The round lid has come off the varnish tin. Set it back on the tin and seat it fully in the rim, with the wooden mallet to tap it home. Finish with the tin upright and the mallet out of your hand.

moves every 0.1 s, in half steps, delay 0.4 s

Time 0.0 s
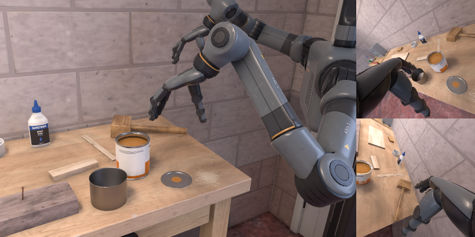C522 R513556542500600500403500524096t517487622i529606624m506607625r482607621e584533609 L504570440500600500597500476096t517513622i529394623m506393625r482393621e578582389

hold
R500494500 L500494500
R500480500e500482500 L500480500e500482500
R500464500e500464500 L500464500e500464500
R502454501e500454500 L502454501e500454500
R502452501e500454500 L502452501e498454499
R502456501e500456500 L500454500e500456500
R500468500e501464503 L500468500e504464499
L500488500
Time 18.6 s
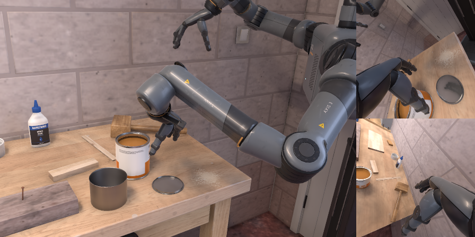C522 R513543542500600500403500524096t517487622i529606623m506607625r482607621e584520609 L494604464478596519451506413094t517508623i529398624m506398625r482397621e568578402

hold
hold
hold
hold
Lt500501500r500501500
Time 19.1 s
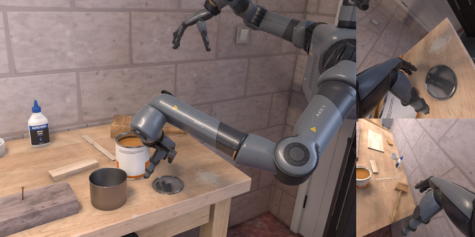C522 R513543542500600500403500524096t517487622i529606623m506607625r482607621e584520609 L490622466478596519450506414094t517508623i529398625m506398625r482397621e568582407

Lt500502500i500498500m500498500r501515501
Lt500503499i500497499m500497500r504544490
L500500500t500503499i500497499m500496500r504556466
Lr503543452
Lr501518462
Lt500501500
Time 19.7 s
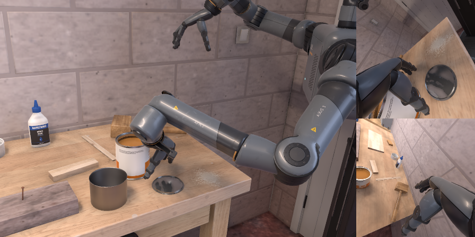C522 R513543542500600500403500524096t517487622i529606623m506607625r482607621e584520609 L490622466478596519450506414096t517510623i529396624m506397625r483408621e568582407

Lr500501493
Lr500500495
L500500500t500498501i500502501m500501500
L499506502t500493502i499507501m500507500
L499514502t500488502i499511501m500511500
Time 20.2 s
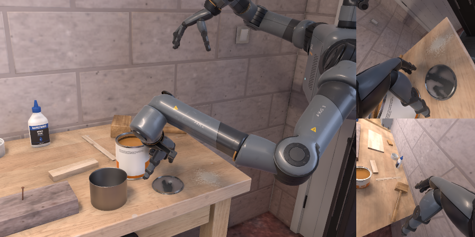C522 R513543542500600500403500524096t517487622i529606623m506607625r482607621e584520609 L490622466478596519450506414096t517513622i529394624m506394625r487460571e568582407

L501526504t500492501m500511500
L500534506t500495500i500504500m500504500
L499530504t500497500i500503500m500504500
L499522502t500497500
L500514500t500497500r500500499
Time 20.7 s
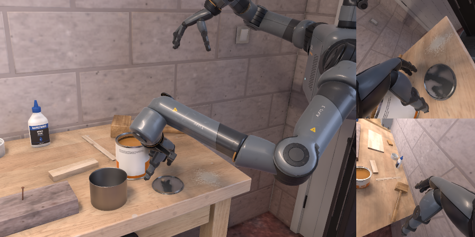C522 R513543542500600500403500524096t517487622i529606623m506607625r482607621e584520609 L490624467478596519450506414084t517504624i528404625m506402625r487460567e568582408

L503510499t500500499r500499500
L506504496t500499500i500501500m500501500
L509504493
L515502482499500497500
L525502471498500495500r500501500
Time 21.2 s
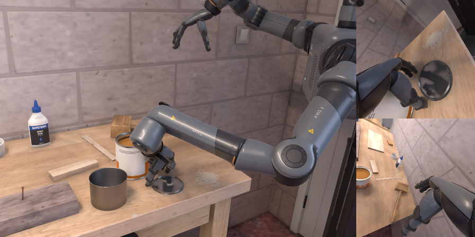C522 R513543542500600500403500524096t517487622i529606623m506607625r482607621e584520609 L490631467478596519450506414075t517499624i528408625m506408625r487460566e568584410

L532502463496500492500
L534502457493500489500t503499500
L531502460493500489500
L527502467494500492500
L522502474498500493500t502500500
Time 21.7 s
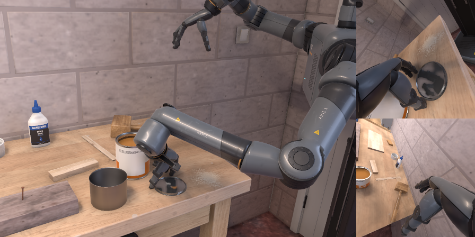C522 R513543542500600500403500524096t517487622i529606623m506607625r482607621e584520609 L494631463479596518449505414074t515499624i528408625m506408625r487460567e571584407

L518502479499500496500
L514502484499500497500
L508502488
hold
hold
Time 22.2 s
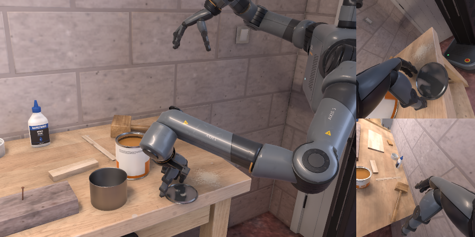C522 R513543542500600500403500524096t517487622i529606623m506607625r482607621e584520609 L502631454486598513450504414073t517498623i528408625m506408625r487460567e576582401

hold
L499488502t500495500i500504500m500504500
L498472499503498499500t500489500i499510500m500510500
L507452487520488498500t499487500i499512500m500512500
L519444471539480499500t499488500i499512500m500512500
L529454461546476501500t500499500i500501500m500501499
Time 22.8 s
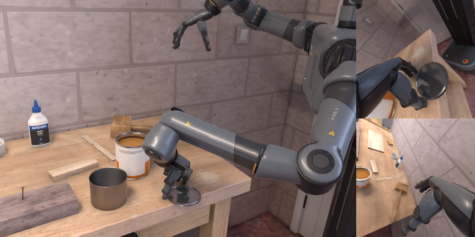C522 R513543542500600500403500524096t517487622i529606623m506607625r482607621e584520609 L503631452486598513450504414073t517498623i528408625m506409625r487460567e577582400

L534474459548474502500t500496500i500502500m500502499r500499499
L537496460549476500500t500499500i500505500m500505500r500499500
L539508461549476500500t500496500i500505500m500505500
L541514462549474500500t500501500i500501500m500501500
L544516460549474500500t500495500i500502500m500501500r500500499
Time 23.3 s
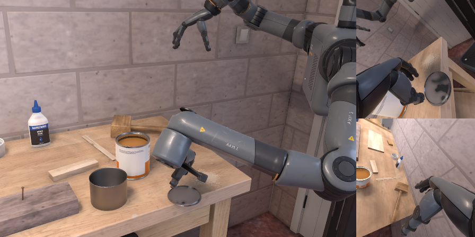C522 R513543542500600500403500524096t517487622i529606623m506607625r482607621e584520609 L507619447483592536463528411048t517485624i526421625m506421624r487460567e587583395

L544518460549474500500t500499500r500501500
L541518462548476502500t500498500
L537520467548476502500t500494499i500504499m500504499r500500499
L533522472549476500500t500499500i500499500m500501500r500500501
L521528484547476500500i500499500r500500501
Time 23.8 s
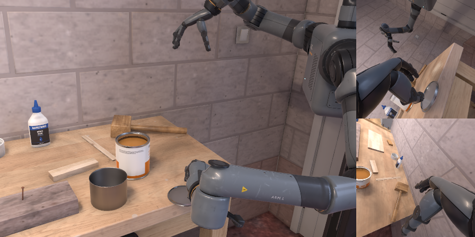C522 R513543542500600500403500524096t517487622i529606623m506607625r482607621e584520609 L517620437470568567483565426039t517481624i526426625m506425624r487459566e608591399

L510536495547474500500r500500501
L503540503546474501500m500499500e494526547
L499538504546476501500
L498536506544476501500
L497534509540478499500
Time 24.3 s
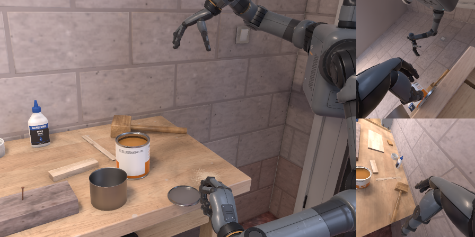C522 R513543542500600500403500524096t517487622i529606623m506607625r482607621e584520609 L525625430452534580496591459035t517479624i526427625m506427624r487460567e618599410

L490522516527486501500
L482510521513494500500
L477504524
L479502524
L483498517
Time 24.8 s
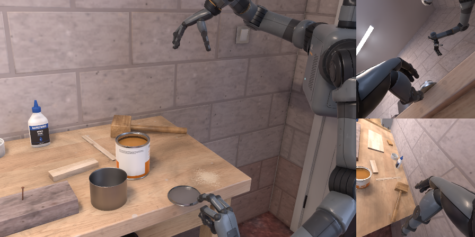C522 R513543542500600500403500524096t517487622i529606623m506607625r482607621e584520609 L524634432434502575500600497036t517479624i526427625m506427624r487460567e615605423

L490498511
L496500505
L499500502
hold
hold
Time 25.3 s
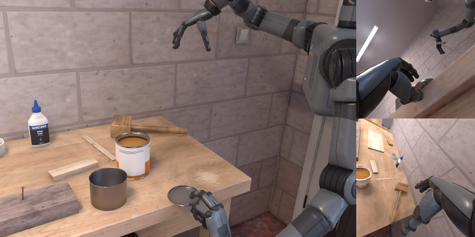C522 R513543542500600500403500524096t517487622i529606623m506607625r482607621e584520609 L519634437433500575500600500036t517479624i526427625m506427624r487460567e611606426

L499500504t500497500i500503500m500502500
L496498505t500495500i500505500m500505500
Lt500495500
Lt500495500i500505500m500505500
Lt500496500i500505500m500505500
Lt500496500i500505500m500505500
Lt500496500i500505500m500505500
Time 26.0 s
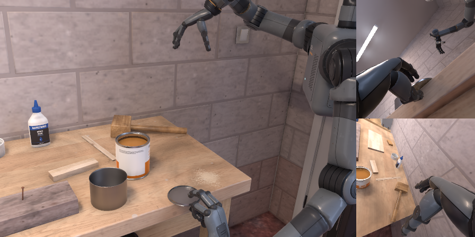C522 R513543542500600500403500524096t517487622i529606623m506607625r482607621e584520609 L518634439433500575500600500031t517477624i526430625m506429624r487460567e610607427

Lt500496500i500505500m500505500
Lt500496500i500505500m500505500
Lt500496500i499505500m500505500
Lt500495500i499505500m500505500
Lt500495500i499506500m500505500
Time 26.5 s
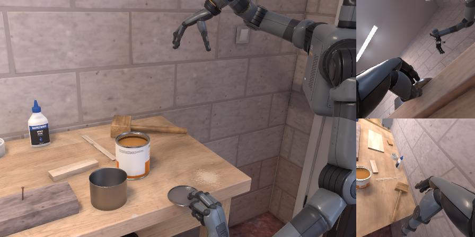C522 R513543542500600500403500524096t517487622i529606623m506607625r482607621e584520609 L518634439433500575500600500017t517470624i525437625m506437624r487460567e610607427

Lt500495500i499506500m500505500
Lt500495500m500504500
L500494500t501494497i500503498m500502498r500500499
L500486500t502485494i499507496m500505496r500500497
L501478503t503477490i499511495m500509495
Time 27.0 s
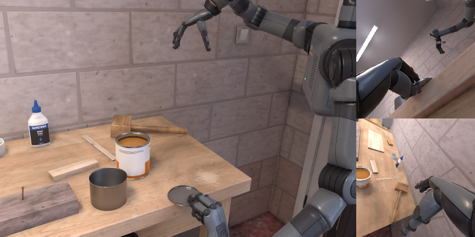C522 R513543542500600500403500524096t517487622i529606623m506607625r482607621e584520609 L518634439433500575500600500003t517464624i524445625m506444625r487460567e610607427

L501466503i499512495m500509495r500500497
L497458501496502501500r500500497e527496490
L492454504487504502500m500509495r500500497
L488454504480506502500r500500497
L487454506477508500500r500500497
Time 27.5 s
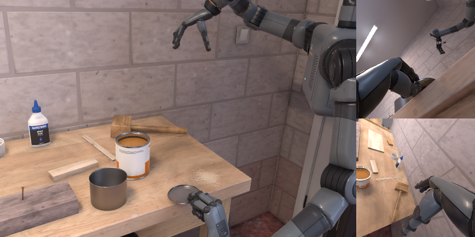C522 R513543542500600500403500524096t517487622i529606623m506607625r482607621e584520609 L518632439433500575500600500000t517461623i524447625m506447624r487460565e612607427

L487454508472508501500
L487456508470508502500r500499497
L483458507464510504500
L481460506458512504500e491478448
L480460508453512507500r500499499e487472442
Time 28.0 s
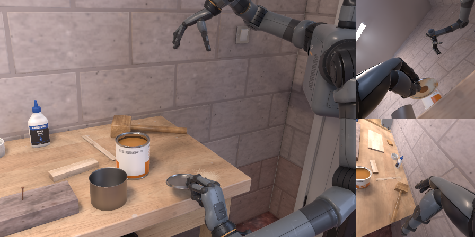C522 R513543542500600500403500524096t517487622i529606623m506607625r482607621e584520609 L515620440437510577500599487000t517461623i524447625m506447624r487460560e618605423

L481460510447514511500
L481460512441516517500
L481464512436516520500
L480466514432518525500
L482470515429520532500e465452443
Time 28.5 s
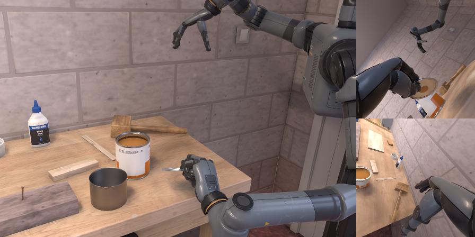C522 R513543542500600500403500524096t517487622i529606623m506607625r482607621e584520609 L511610442443535574493588453000t517461623i524447625m506447624r487459557e617600411

L482472515427520538500
L483474517428522542500
L483478517430524547500
L483482517431526550500
L483486517434528553500
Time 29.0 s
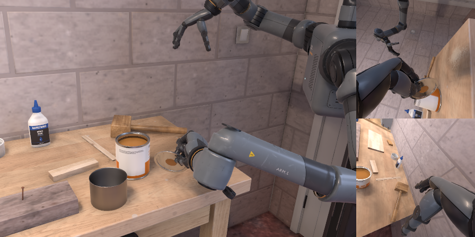C522 R513543542500600500403500524096t517487622i529606623m506607625r482607621e584520609 L506602444443563553468542415000t517461623i524447625m506447624r487458557e609590397

L486490516439528553500
L486492516443528552500
L486494516449528554500
L486496516455528550500
L485500518461526545500
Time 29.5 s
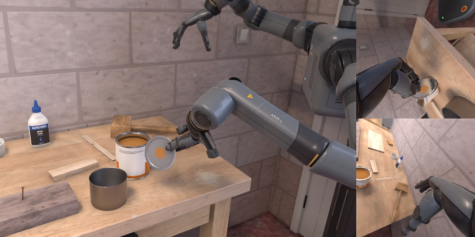C522 R513543542500600500403500524096t517487622i529606623m506607625r482607621e584520609 L500596448423558527447465423000t517461623i524447625m506447624r487458557e601578387

L484502520466524543500i499513494m500508496r500499500
L484504520469522540500
L486504521475520534500
L486506523479518531500
L487510525482516527500
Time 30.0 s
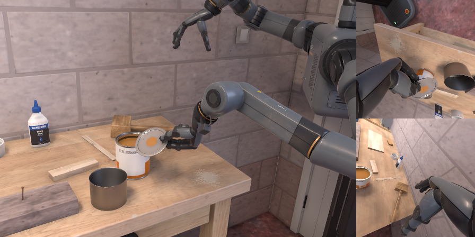C522 R513543542500600500403500524096t517487622i529606623m506607625r482607621e584520609 L495594453409529528462415464000t517461623i524447625m506447624r487458557e600571383

L491514526486514523500
L492514529487512519500e498530518
L493516532490510518500e496532522
L490520528493506514500
L482522521
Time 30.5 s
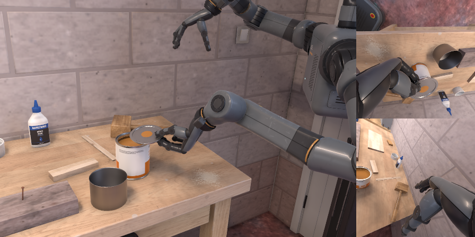C522 R513543542500600500403500524096t517487622i529606623m506607625r482607621e584520609 L491594459409508541487401491000t517461623i524447624m506447624r486457557e599572384

L479520512
L485514507
L492508504
hold
hold
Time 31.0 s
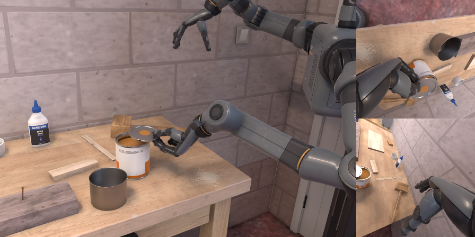C522 R513543542500600500403500524096t517487622i529606623m506607625r482607621e584520609 L488599467412500547500400500000t517461623i524447624m506447624r486457557e597580389

hold
L500500500498502499500
L499504502497502497500
L499510502493500495500
L499514502491498495500
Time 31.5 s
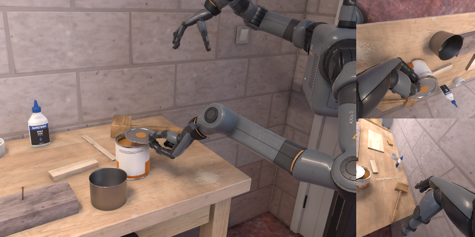C522 R513543542500600500403500524096t517487622i529606623m506607625r482607621e584520609 L486601468412500547500400500000t517461623i524447624m506447624r486457557e595581391

L501516504493500495500
L501514504497500497500
L500508500
hold
hold
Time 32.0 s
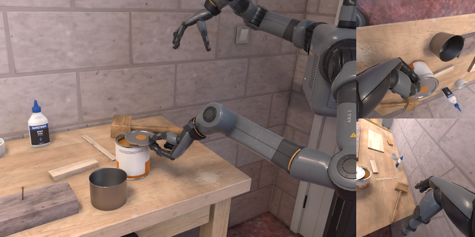C522 R513543542500600500403500524096t517487622i529606623m506607625r482607621e584520609 L486603469412504547497400504000t517461623i524447624m506447624r486457557e593580391

hold
L501502503t501489496i499507497m500504498
Lt500499500i500501500m500501500
Lt500501500i500499500m500499500
Lt500501500i500499500m500498500
Lt500502500i500498500m500498500
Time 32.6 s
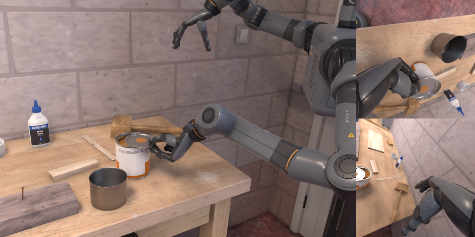C522 R513543542500600500403500524096t517487622i529606623m506607625r482607621e584520609 L486605469412506547496400505000t517461623i524447624m506447624r486457557e592580391

L502500501t500502500i500497500m500497500
L507500498t500509500i501490500m500491500r500501504
L513500492503500503500t500510500i501488500m500489500r500501505
L526500486505500504500m500491500r500501505e539502491
L534500482507500505500r500501505e548500490
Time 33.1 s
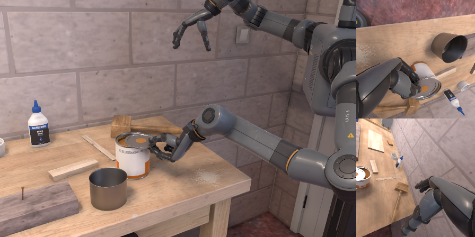C522 R513543542500600500403500524096t517487622i529606623m506607625r482607621e584520609 L486605469412506547496400505003t517464623i524445625m506445624r486457557e592581391

L529488485507500505500r500501504e540494489
L520478490505500504500r500501504
L510474497
L502478501
L499488502
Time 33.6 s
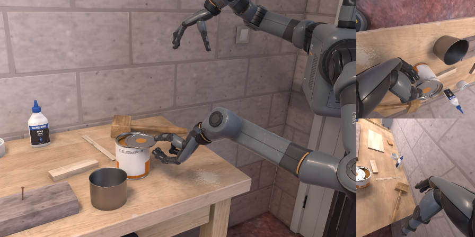C522 R513543542500600500403500524096t517487622i529606623m506607625r482607621e584520609 L491605467412503547498400502025t517474623i525432625m506433624r487459563e599580389

hold
hold
L495496502490496505500
L490494505481490510500
L487494508487492508500
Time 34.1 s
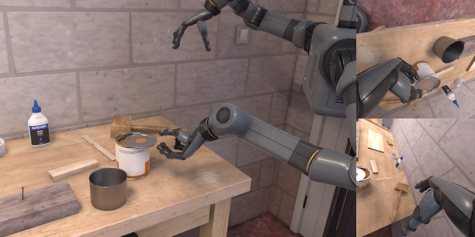C522 R513543542500600500403500524096t517487622i529606623m506607625r482607621e584519609 L494600466412500547500400500026t516474623i525432625m506432624r487460567e602578387

L484498509
L484498509
L485500507
L485500507
L486500510e485510512
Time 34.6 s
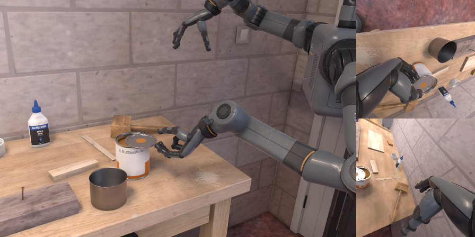C522 R513543542500600500403500524096t517487622i529606623m506607625r482607621e584519609 L492599466410500543504400509026t516474623i525432625m506432624r487460567e599581390

L487500508
L487500506
L490498505
L495500502
hold
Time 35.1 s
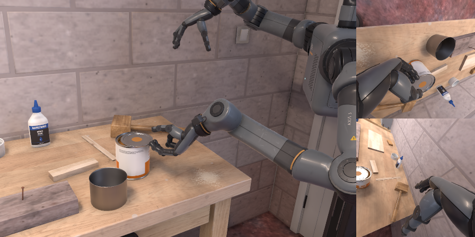C522 R513543542500600500403500524096t517487622i529606623m506607625r482607621e584520609 L487599469410500543504400509026t516474623i525432625m506432624r487460567e595583392

hold
L497500503
L494500504
L492500504
L495500502
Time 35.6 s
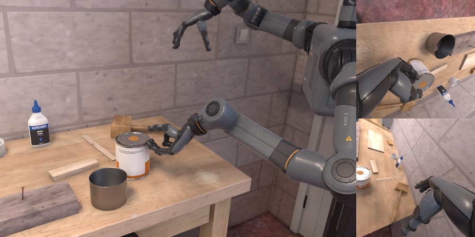C522 R513543542500600500403500524096t517487622i529606623m506607625r482607621e584520609 L485599470410500543504400509026t516474623i525432625m506432624r487460567e593583393

L497500501
Lm500499501
hold
Lm500498501
L500500500t500503500i500497500m500495501
L508500494t500508500i501492500m500488501
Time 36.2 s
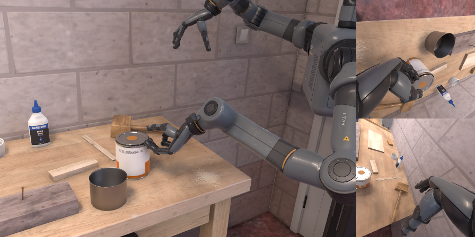C522 R513543542500600500403500524096t517487622i529606623m506607625r482607621e584520609 L484599471410500543504400509026t516474623i525432625m506433624r487460567e591584394

L516500491499500497500t500513500i501487500m500481500
L516504491496500486500t500513500i501487500m500483500
L508508494492500476500i501492500m500493500e473478493
L503510497490500469500m500501500e459478496
L498510499490500467500
L493510502490500467500
L488510504490502467500
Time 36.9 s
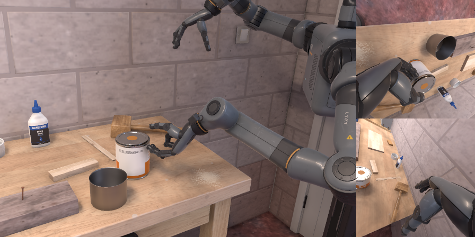C522 R513543542500600500403500524096t517487622i529606623m506607625r482607621e584520609 L487599469410504543500401510052t516486624i527419625m506415625r487460567e592581392

L485512507490502467500
L482510509490500469500
L482510509491500471500
L487512508493500476500
L492510504496500488500
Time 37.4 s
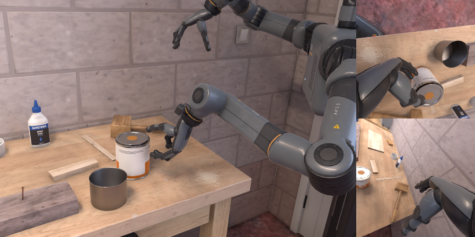C522 R513543542500600500403500524096t517487622i529606623m506607625r482607621e584520609 L486603469416534542472406519058t516490623i527416625m506416625r487460567e579576393

L497508501498500495500
hold
L500502500
hold
hold
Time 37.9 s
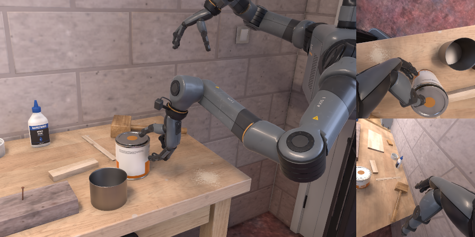C522 R513543542500600500403500524096t517487622i529606623m506607625r482607621e584520609 L482607471426554540452416525058t516490623i527416625m506416625r487460567e568574399

L503504499
L506510496
L506510496
L503508499
hold
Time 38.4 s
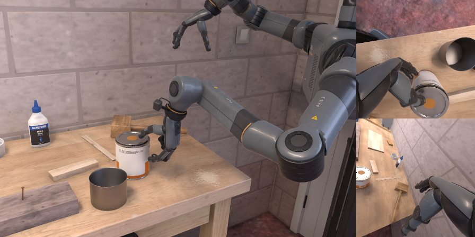C522 R513543542500600500403500524096t517487622i529606623m506607625r482607621e584520609 L482608471426555539451417526058t516490623i527416625m506416625r487460567e567574400

L500502500
Lt501499500
hold
hold
L500502500
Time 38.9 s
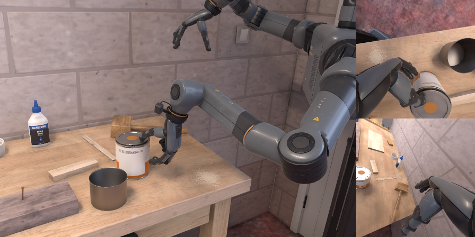C522 R513543542500600500403500524096t517487622i529606623m506607625r482607621e584520609 L483610471426555539451416526059t516491623i527416625m506416625r487460567e568574399

Lt500498501
L503502499
hold
L503502499t501497500
hold
Lt501496499
Lt500495499
hold
Lt500495500
